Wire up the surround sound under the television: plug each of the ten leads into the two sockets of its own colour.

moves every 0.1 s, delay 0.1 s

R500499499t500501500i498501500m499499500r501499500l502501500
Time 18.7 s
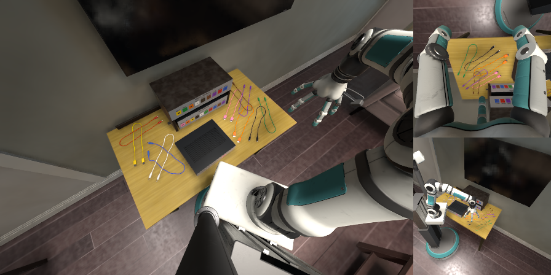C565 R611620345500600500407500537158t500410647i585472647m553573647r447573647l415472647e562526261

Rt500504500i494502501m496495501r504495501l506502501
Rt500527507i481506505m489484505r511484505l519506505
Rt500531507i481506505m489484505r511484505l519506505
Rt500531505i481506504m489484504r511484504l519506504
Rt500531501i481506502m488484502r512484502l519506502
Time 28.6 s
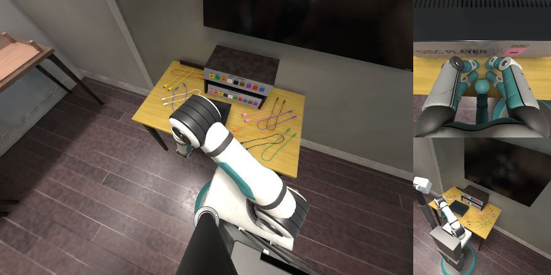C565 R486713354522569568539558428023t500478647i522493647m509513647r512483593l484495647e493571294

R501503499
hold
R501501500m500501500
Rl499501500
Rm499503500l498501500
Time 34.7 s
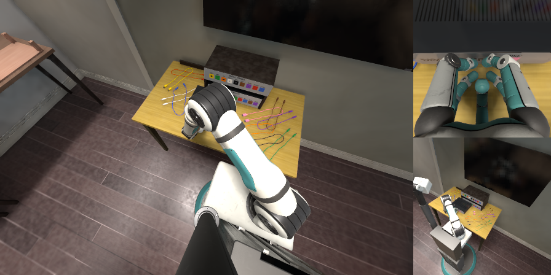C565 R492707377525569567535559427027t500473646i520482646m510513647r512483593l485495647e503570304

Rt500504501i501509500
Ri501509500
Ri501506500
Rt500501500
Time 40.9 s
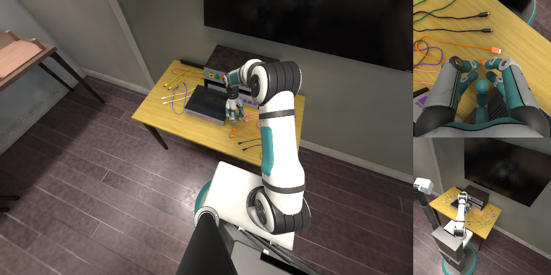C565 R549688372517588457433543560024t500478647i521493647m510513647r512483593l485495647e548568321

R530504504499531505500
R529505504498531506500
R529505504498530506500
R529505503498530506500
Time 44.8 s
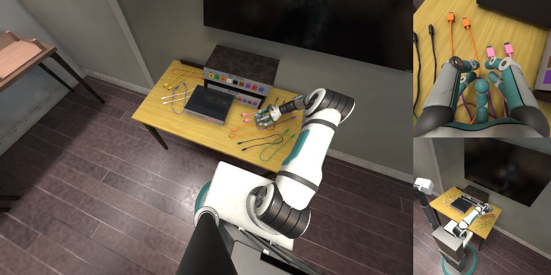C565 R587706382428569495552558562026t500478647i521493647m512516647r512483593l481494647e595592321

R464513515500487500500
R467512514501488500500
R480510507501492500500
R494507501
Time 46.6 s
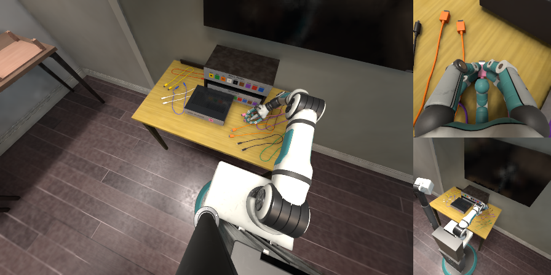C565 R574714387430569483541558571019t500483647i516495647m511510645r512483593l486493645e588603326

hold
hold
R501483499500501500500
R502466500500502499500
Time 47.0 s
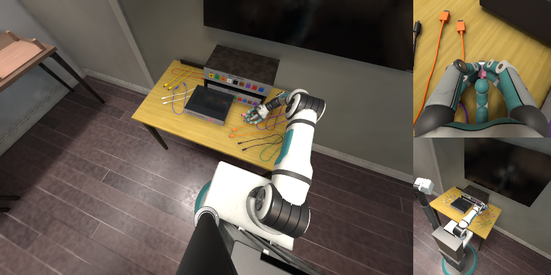C565 R574713386430569483541558570019t500483647i516495647m511511645r512483593l486493645e588601326

R506454503500506497500
R510452505500512495500
R514451507500517493500
R516451507500521492500
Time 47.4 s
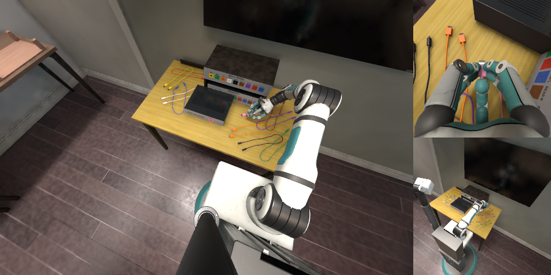C565 R577694389433574493553555564019t500483647i515495647m511511645r512483593l486493645e587580320

R517452507501524491500
R518453506502525490500
R518453506502525490500
R517453505503524489500
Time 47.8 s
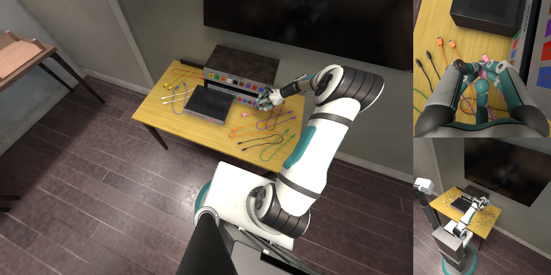C565 R585674393446582517580545540019t500484647i515495647m511511645r512483593l486493645e583558308

R516454505504524489500
R515454504506523490500
R515455504507523490500
R516456503507524490500
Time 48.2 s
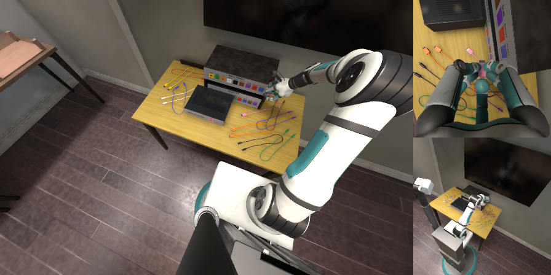C565 R593654396469587539595529511019t500484647i516495647m511511645r512483593l486493645e575542293

R520459500507525490500
R523461497507525489500
R522461499510524491500
R518460503513522493500
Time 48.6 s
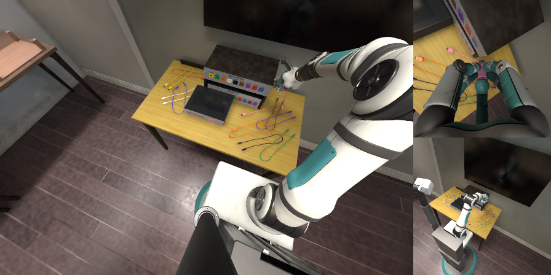C565 R603636397500584554596515477019t500484647i516495647m511511645r512483593l486493645e568533280

R514460506516519495500
R511460508518516497500
R510463507518513499500
R511465506518511500500
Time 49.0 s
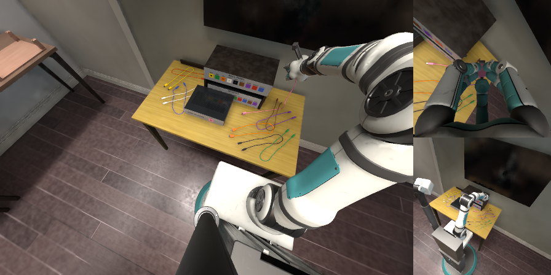C565 R609619401522568570588518456019t500484647i516495647m511511645r512483593l486493645e563529272

R513467504518510500500
R516469503517510499500
R519470501517509500500
R522470500518509500500
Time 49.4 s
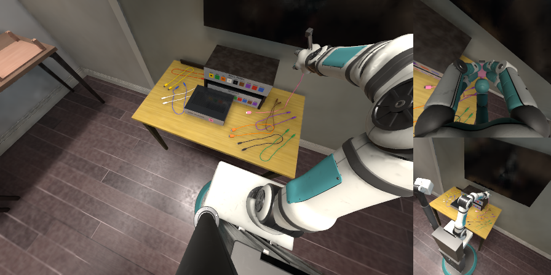C565 R616604404534548581580530449019t500484647i516495647m511511645r512483593l486493645e562528268

R524468500519509500500
R525466500521508501500
R523463502523505503500
R520462504525502505500
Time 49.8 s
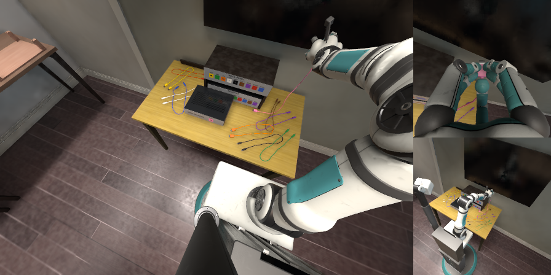C565 R626590405543523587574547451019t500484647i516495647m511511645r512483593l486493645e563528268

R516460506526498507500
R513460507526494508500
R514459504524494507500
R517460501521496507500
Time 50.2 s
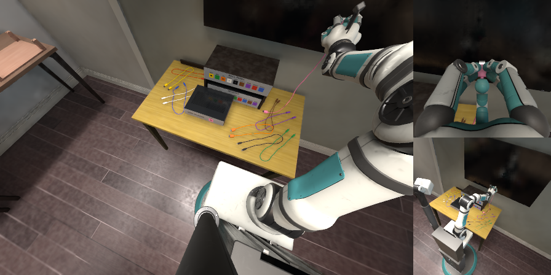C565 R632572409538493592569569476019t500484647i516495647m511511645r512483593l486493645e567529271

R517459498518497506500
R514459497514498504500
R509463497509499502500
R504470497505499501500
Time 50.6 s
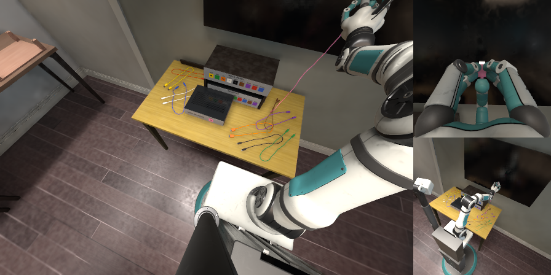C565 R639554409536475590564577497019t500484647i516495647m511511645r512483593l486493645e568530271

R501482498
hold
hold
hold
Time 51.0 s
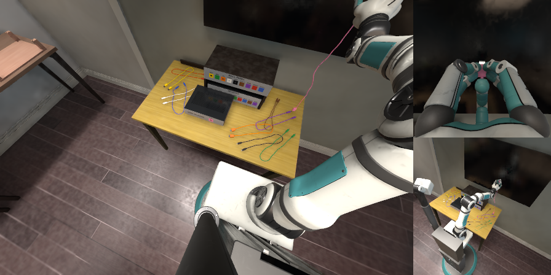C565 R639547408535472589563578499019t500484647i516495647m511511645r512483593l486493645e568529270

R500499498
hold
hold
R501499498
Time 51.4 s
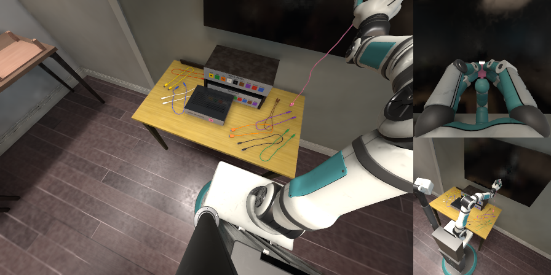C565 R639547408535472589563578499019t500484647i516495647m511511645r512483593l486493645e568529270

hold
hold
R500499498
hold
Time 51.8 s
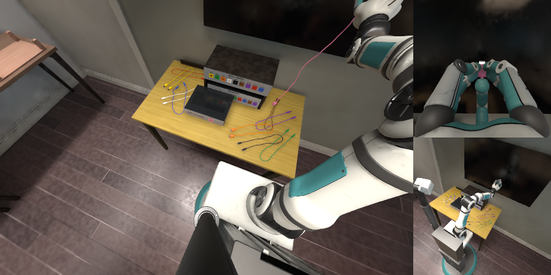C565 R639548408535472589563578499019t500484647i516495647m511511645r512483593l486493645e568529270

hold
hold
hold
hold
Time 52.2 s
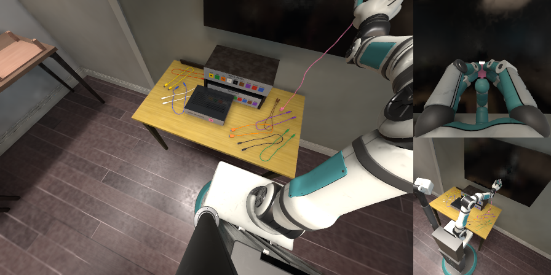C565 R639548408535472589563578499019t500484647i516495647m511511645r512483593l486493645e568529270

hold
hold
hold
hold
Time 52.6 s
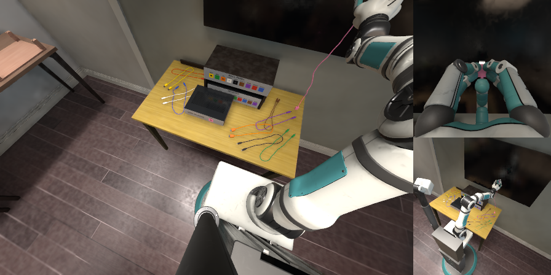C565 R639548408535472589563578499019t500484647i516495647m511511645r512483593l486493645e568529270

hold
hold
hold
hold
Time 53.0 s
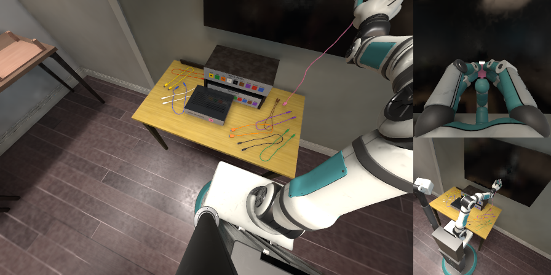C565 R639548408535472589563578499019t500484647i516495647m511511645r512483593l486493645e568529270

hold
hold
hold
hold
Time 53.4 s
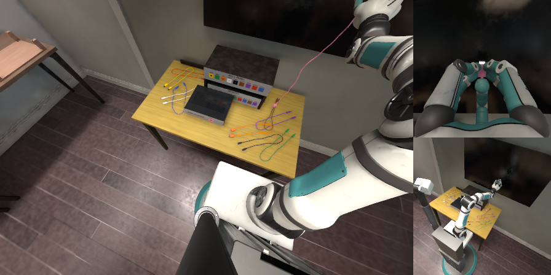C565 R639548408535472589563578499019t500484647i516495647m511511645r512483593l486493645e568529270

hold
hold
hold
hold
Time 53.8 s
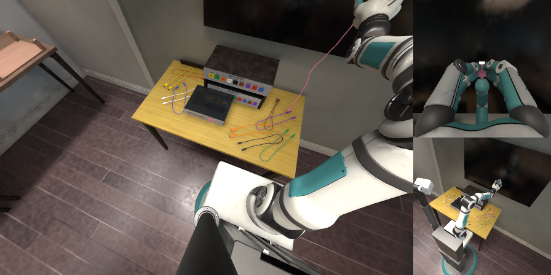C565 R639548408535472589563578499019t500484647i516495647m511511645r512483593l486493645e568529270

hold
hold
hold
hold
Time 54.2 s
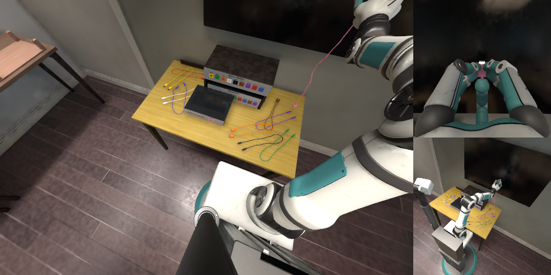C565 R639548408535472589563578499019t500484647i516495647m511511645r512483593l486493645e568529270

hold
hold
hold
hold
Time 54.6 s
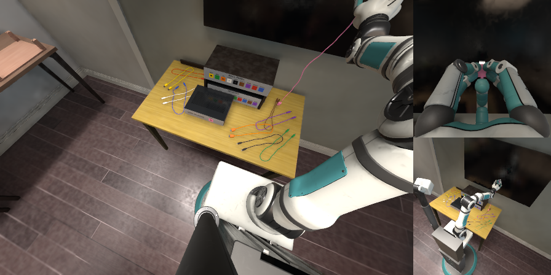C565 R639548408535472589563578499019t500484647i516495647m511511645r512483593l486493645e568529270

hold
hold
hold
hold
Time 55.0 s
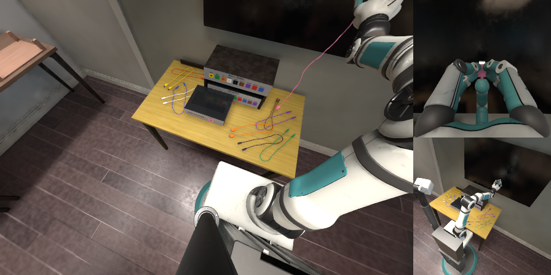C565 R639548408535472589563578499019t500484647i516495647m511511645r512483593l486493645e568529270

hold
R492485496500500501500
R482473493499500501500
R467476488497500501500
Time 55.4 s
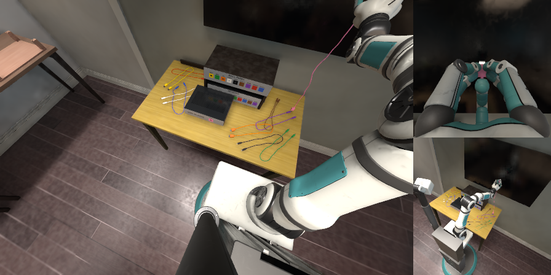C565 R637544407535473590563578499019t500484647i515495647m511511645r512483593l486493645e565528266

R456488485496500502500
R450495484496500502500
R450498485497499502500
R451500487497499502500
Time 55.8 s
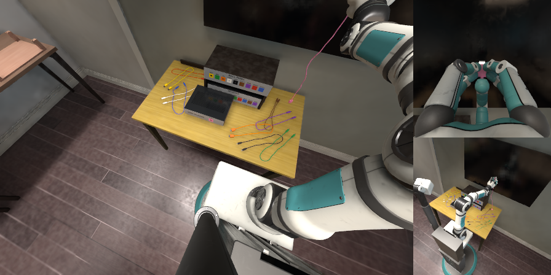C565 R618539402536478591561579495019t500484647i515495647m511511645r512483593l486493645e556525253

R450501489497498502500
R449503493497497502500
R450505497497497502500
R453509501496497502500
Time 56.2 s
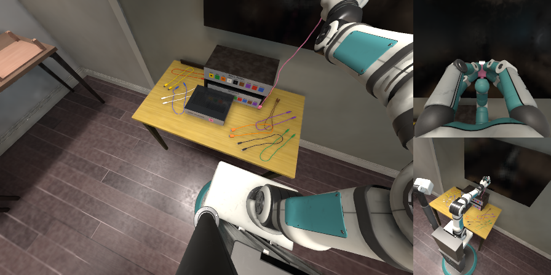C565 R595540399534483593559581493019t500484647i515495647m511511645r512483593l486493645e553524244

R459511503496497502500
R468513504497499502500
R476514504497500502500
R484514503497500501500
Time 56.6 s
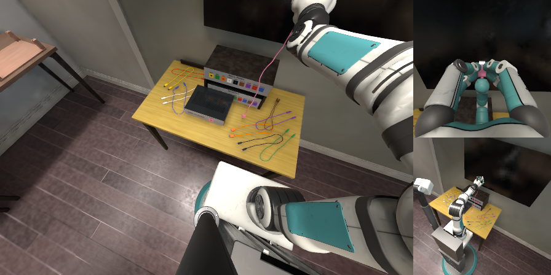C565 R578546400532489594556582490019t500484647i515495647m511511645r512483593l486493645e554524244

R491512502498501501500
R495510501498501501500
R496508500498501501500
R498506499
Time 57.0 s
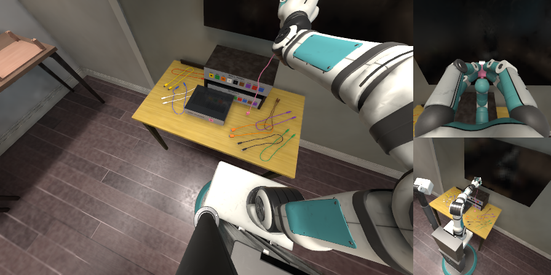C565 R574552401533493594555582486019t500484647i515495647m511511645r512483593l486493645e554524246

R499505499499501500500
R499505499499501500500
R499505499499501501500
R500505499499501501500
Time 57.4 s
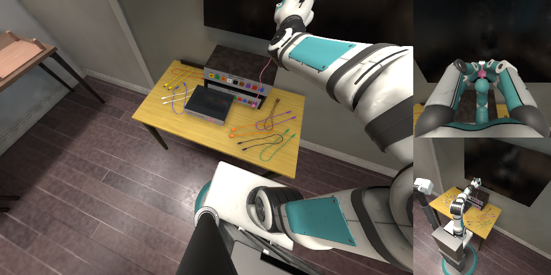C565 R573555402535495594555582484019t500484647i515495647m511511645r512483593l486493645e554524247

R500504498499501500500
R500505498499501500500
R500505498
R501505498499501501500
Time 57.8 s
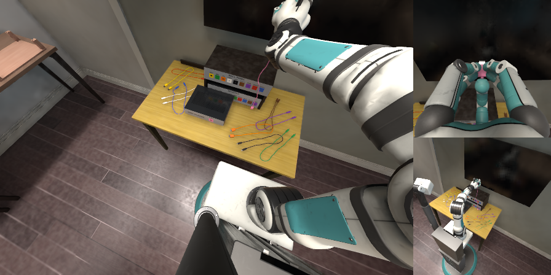C565 R572557402536497593554582482019t500484647i515495647m511511645r512483593l486493645e554524247

R501505498
R501505498499501500500
R501505498498501500500
R501505498
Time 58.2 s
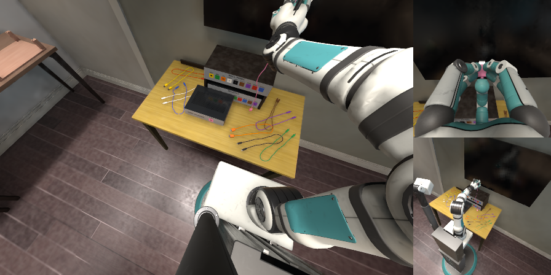C565 R573560401538498593553582480019t500484647i515495647m511511645r512483593l486493645e554524248

R501505498499501501500
R501505497499502501500
R501505497
R501506497499501500500
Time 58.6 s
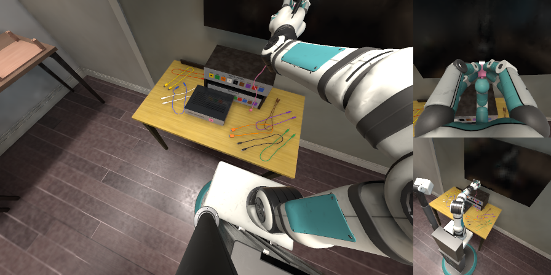C565 R573563401539501592552582477019t500484647i515495647m511511645r512483593l486493645e553524248

R501507497498501500500
R501510496498502501500
R502513495497502501500
R502518492496503501500
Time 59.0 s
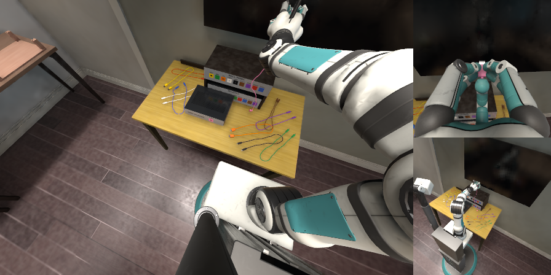C565 R573567400541503591551582474019t500484647i515495647m511511645r512483593l486493645e553524249

R502520490496504501500
R501512493497503501500
R501504497
hold
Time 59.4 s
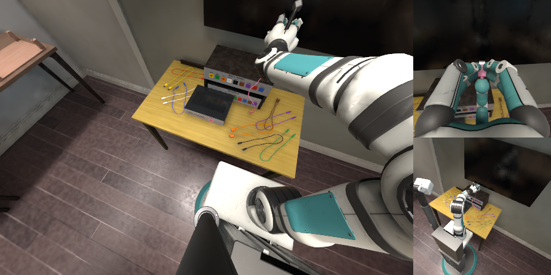C565 R573574397545508589549581468019t500484647i515495647m511511645r512483593l486493645e553525250

R501499499
hold
hold
R501499499
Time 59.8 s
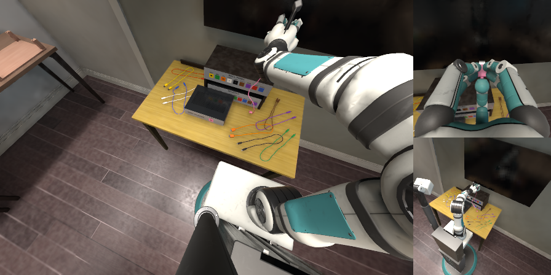C565 R573574397545509589549581467019t500484647i515495647m511511645r512483593l486493645e553525250

hold
hold
R501499499
R501502498
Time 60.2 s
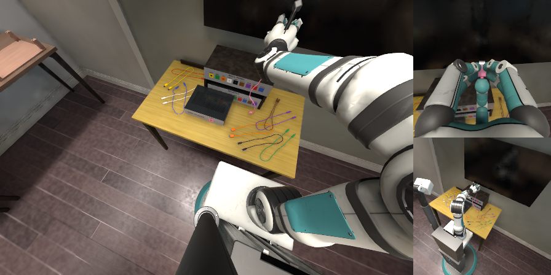C565 R573574397545509589549581467019t500484647i515495647m511511645r512483593l486493645e553525250

R500515490497502501500
R499530480494505502500
R497537473492506502500
R495538470492506503500
